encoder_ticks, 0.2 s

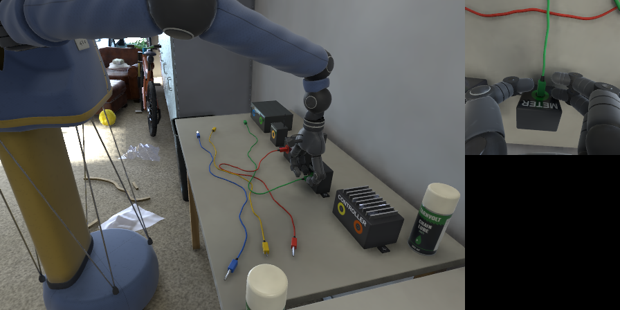R joints 100 38 -121 80 -67 12 29, 882 -358 42, -1 0 -100, -24 97 0, 29, tips 0 -26 158, 15 24 160, -15 27 160. Torso joints 732. Base. Camera 583 -1173 571, 7 88 -47, 100 -7 1
3186,2477,675,2960,1280,2183,2378,29,0,-26,158,15,24,160,-15,27,160,732,0,0,2048

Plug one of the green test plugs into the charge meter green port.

3198,2504,684,2990,1267,2171,2423,27,0,-25,158,15,24,160,-15,24,160,732,0,0,2048
